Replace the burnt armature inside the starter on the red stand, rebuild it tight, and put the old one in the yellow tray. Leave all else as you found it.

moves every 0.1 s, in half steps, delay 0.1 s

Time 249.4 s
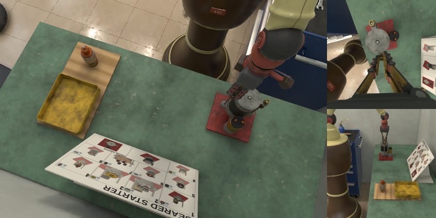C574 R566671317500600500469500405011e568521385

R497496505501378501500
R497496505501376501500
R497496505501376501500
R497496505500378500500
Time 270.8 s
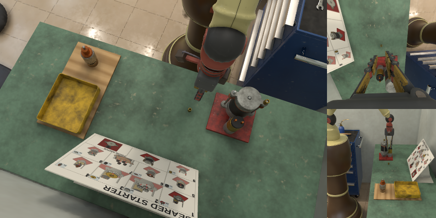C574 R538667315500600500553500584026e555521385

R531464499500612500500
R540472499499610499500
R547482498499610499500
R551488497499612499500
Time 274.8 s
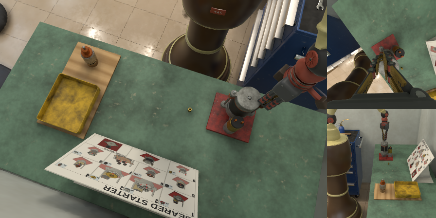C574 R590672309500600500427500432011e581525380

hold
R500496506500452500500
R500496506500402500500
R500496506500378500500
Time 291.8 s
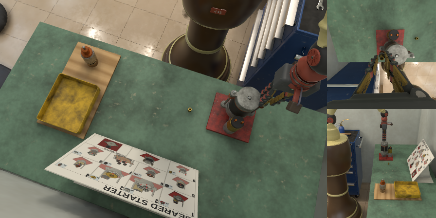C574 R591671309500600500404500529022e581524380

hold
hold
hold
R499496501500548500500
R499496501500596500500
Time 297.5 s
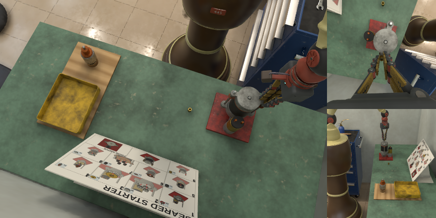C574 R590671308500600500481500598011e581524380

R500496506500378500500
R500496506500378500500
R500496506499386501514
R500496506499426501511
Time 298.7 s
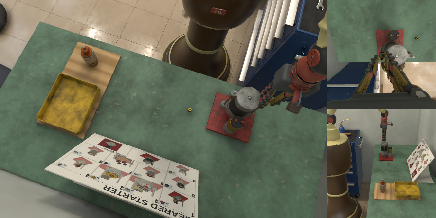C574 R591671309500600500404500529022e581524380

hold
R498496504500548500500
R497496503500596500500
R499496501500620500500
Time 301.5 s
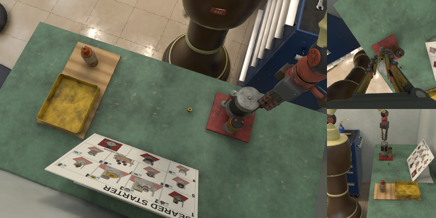C574 R590671309500600500427500432022e581524381

hold
R500498503
hold
hold
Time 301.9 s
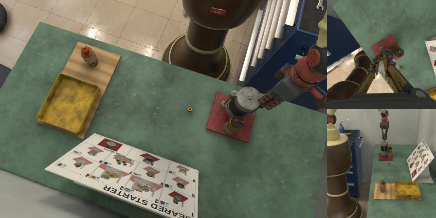C574 R590671309500600500427500432012e581524381

hold
hold
hold
hold
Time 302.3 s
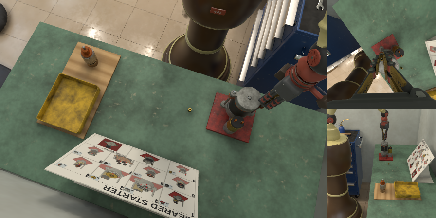C574 R590671309500600500427500432011e581524381

R498496504500452500500
R498496504500404500500
R498496504500380500500
R498496504500380500500
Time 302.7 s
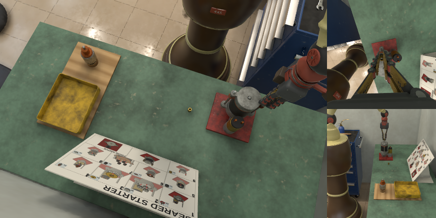C574 R590671309500600500472500404011e581524381

R498496504500380500500
R498496504501380501500
R498498504501380501500
R498498504500380500500
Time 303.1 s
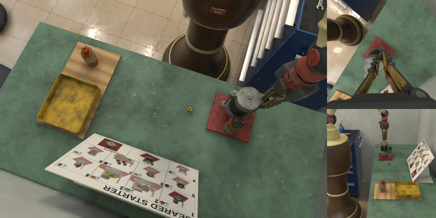C574 R590671309500600500555500416011e581524381

R498498504500380500500
R498498504501380501500
R498498504501380501500
R498498504500380500500
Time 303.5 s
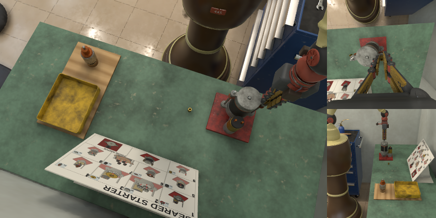C574 R590671309500600500599500487011e581524381

R498498504500380500500
R500498506501380501500
R500498506501380501500
R500498506500380500500
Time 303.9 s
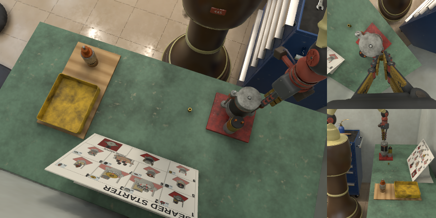C574 R590671308500600500575500566010e581524381

R500498506500380500500
R500498506501380501500
R500498506501380501500
R500498506500380500500
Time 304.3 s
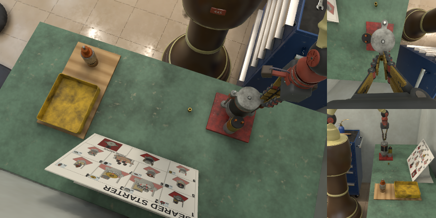C574 R590671308500600500498500600010e581524380

R500498506500382500500
R500498506500382500500
R500498506500380500500
R500498506500388500500
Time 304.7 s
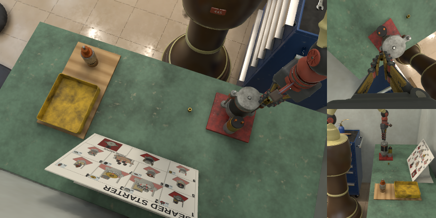C574 R590671309500600500424500565010e581524381

R498498504500428500500
R498498504500472500500
hold
R498498504500500500500
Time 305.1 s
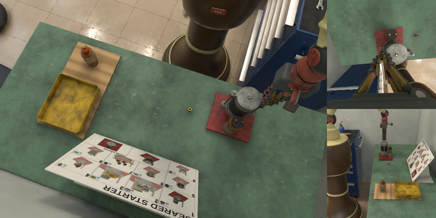C574 R590671309500600500407500537010e581524381

R498496504
R498492504
R498484504
R498474504
R498470504
R498478504
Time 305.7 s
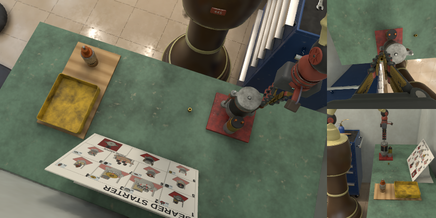C574 R590668309500600500407500537010e580522383

hold
hold
hold
R499496501
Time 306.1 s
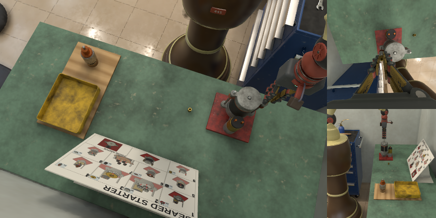C574 R590666309500600500407500537010e580522383

hold
R486494502
R459494499500504500500
R428494495500508500500
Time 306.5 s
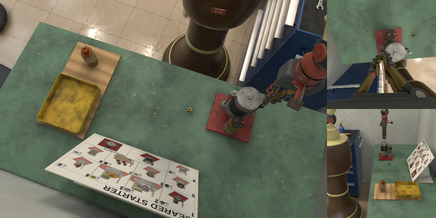C574 R590666309500600500407500537010e580522383

R406494491500512500500
R393494489500512500500
R390492488499512501500
R391492490500512503500
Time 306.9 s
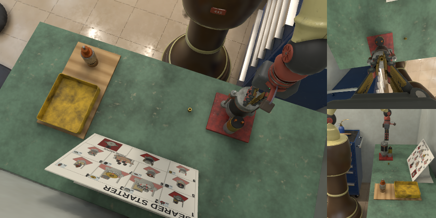C574 R569666306501600500411501545010e569522382

R394494490500514503500
R394502490500512503500
R396516489499512501500
R404538492499512501500
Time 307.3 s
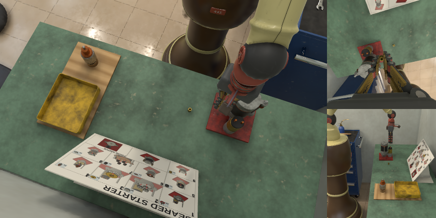C574 R547666304500600500415500552010e558525379

R418560493499510501500
R441580494500506503500
R463594498499504501500
R483602502499502501500
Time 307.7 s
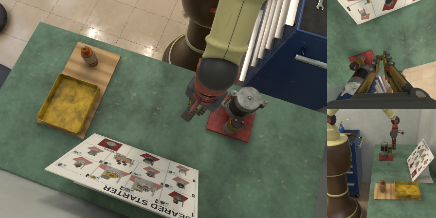C574 R532680301500600501418500558010e550536371

R496606504
R501604501
R501604501
R501594501
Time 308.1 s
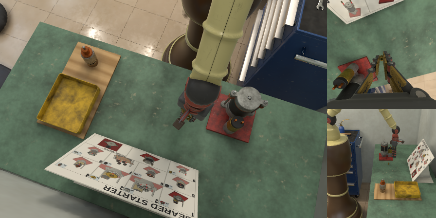C574 R530702301500600501419499558010e547551363

R503574503
R503550503
R503532503
R503516503499500501514
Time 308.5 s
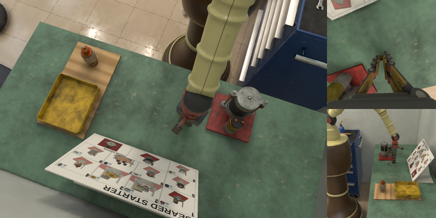C574 R530717302500600501419500558010e546560359

R501504501
hold
hold
hold
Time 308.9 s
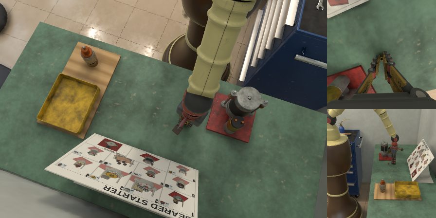C574 R531718302499600500419499558013e546561359

hold
hold
hold
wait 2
R500466503
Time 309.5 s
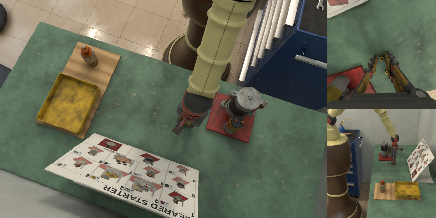C574 R531718302499600500419499558025e546561359

R500432503
R497398500
R498386504501502499540
R500378503501510499540
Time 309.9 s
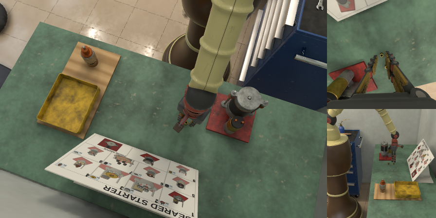C574 R531704302499600500419500558025e548548365

R500380503501522499540
R500380500501538499540
R504380502501550499540
R522386507501560499540
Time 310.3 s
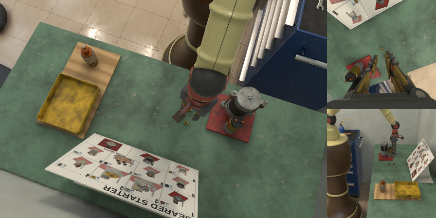C574 R531680302500600500432500573030e551532374

R545400514501566499540
R575432521501568499540
R599466527500566500540
R613494530501562499538
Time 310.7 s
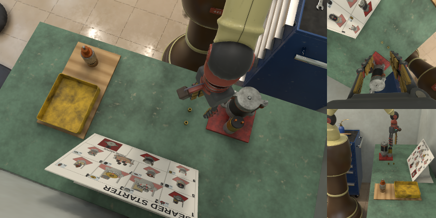C574 R542663304500600500471500596065e559522383

R613508530501556499500
R612514529500554497500
R609514529500552497500
R591510526500544497500
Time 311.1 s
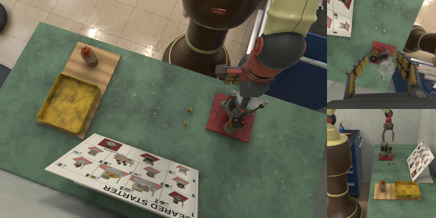C574 R566665310499600500512500599098e570520385

R568506522501532499500
R536502513500518497500
hold
R499498501
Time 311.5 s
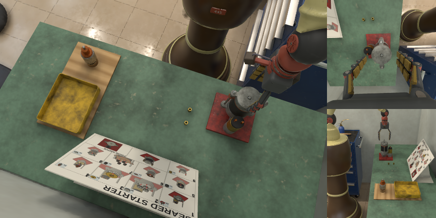C574 R578667313499600500532500595098e574520385

hold
hold
hold
hold
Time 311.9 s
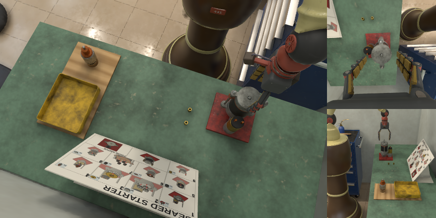C574 R578667313500600500531500595098e574520385

R500496503
hold
hold
R499514501
R499534501
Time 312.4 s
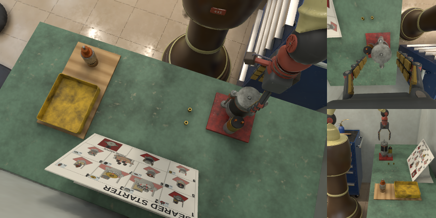C574 R578667313500600500531500595098e574520385

R498546504
R497544503
R497534503
R498524504
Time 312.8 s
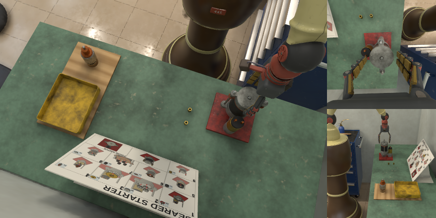C574 R578677313500600501531499595098e575526380

R500508503
hold
hold
R497498503500500500462
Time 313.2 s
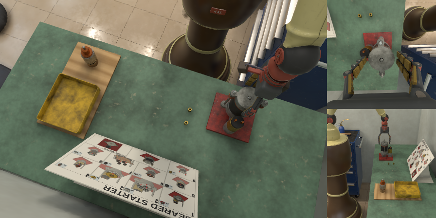C574 R578679313500600500531500595098e575527379

hold
hold
R500496503
hold
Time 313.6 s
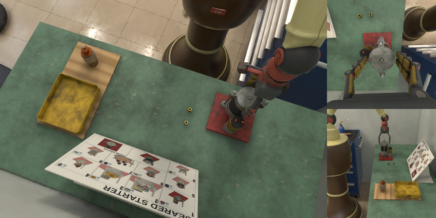C574 R578679313500600500531500595091e575527379

hold
hold
hold
hold
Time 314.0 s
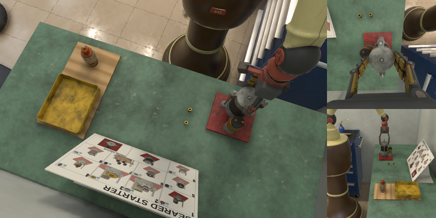C574 R578679313500600500531500595078e575527379

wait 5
R497498503
hold
hold
R497488503
R497476503
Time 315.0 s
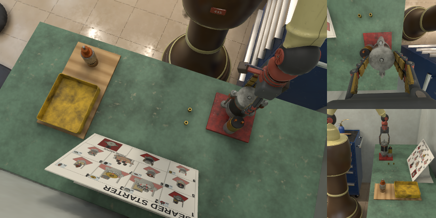C574 R578679313500600500531500595078e575527379

R497458503
R497448503
R498444504
R498452504
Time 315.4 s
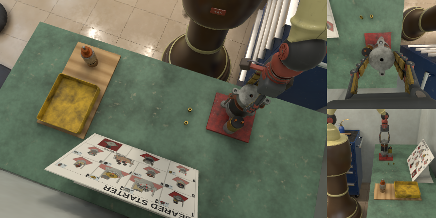C574 R578671313500600500531500595078e574521384

R499470501
hold
hold
hold
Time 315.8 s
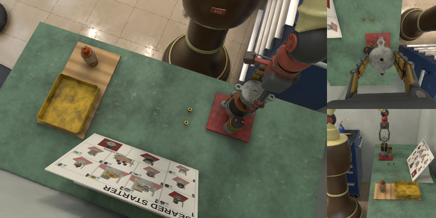C574 R578666313500600500531500595078e574520385

R476494519
R450492537
R423490552
R410490562
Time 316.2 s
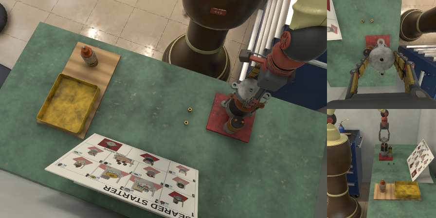C574 R572666317500600500531500595078e570517389

R406492566
R407494564
R407500562
R409512560
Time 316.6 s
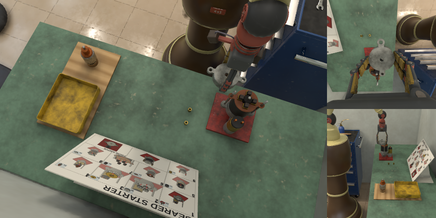C574 R552665330501600499531500595078e561514397

R421538555
R434566546
R459590529
R478602514500500503500
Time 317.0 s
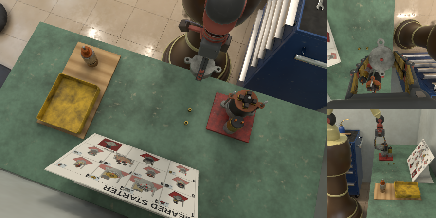C574 R537675340501600500531499595078e553519393

R493608507
R500610503
R503610503
R503604503
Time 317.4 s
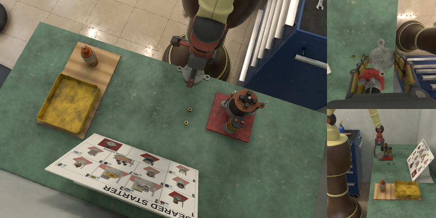C574 R536698341500600501531499595078e548535380

R500588503
R500568503
R500544500
R501526501499500501520
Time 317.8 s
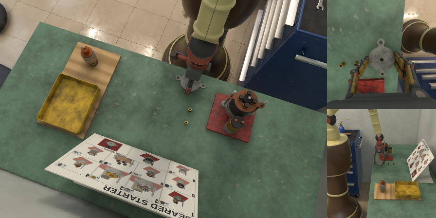C574 R535716341500600500531500595078e546547373

R501510501
R501502504
hold
hold
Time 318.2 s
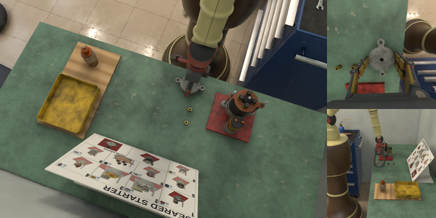C574 R536718341499600500531500595079e546549372

hold
hold
hold
hold
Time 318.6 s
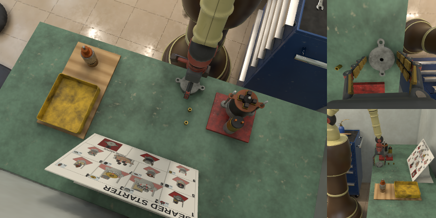C574 R536718341499600500531500595098e546549372

hold
R499470501
R500440503
R499410501
R501398504501500499482
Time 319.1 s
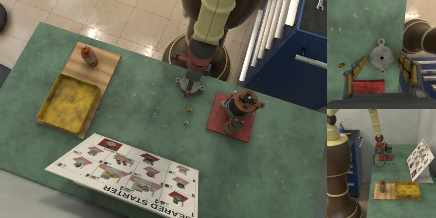C574 R536711341499600500531501595098e547540377

R500390500
R499390501
R499390501
R500390500
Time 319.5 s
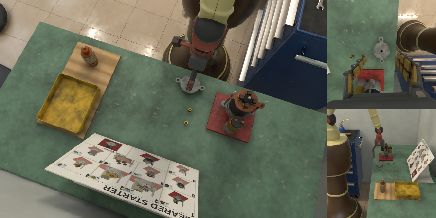C574 R536689341500600499531501595097e551524389

R509390495
R520396490
R541416474
R562442461
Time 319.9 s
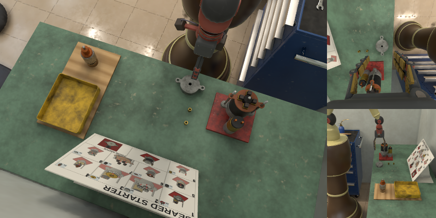C574 R538668339500600499531501595080e557513400

R579472448
R587494441
R590508441
R589510444
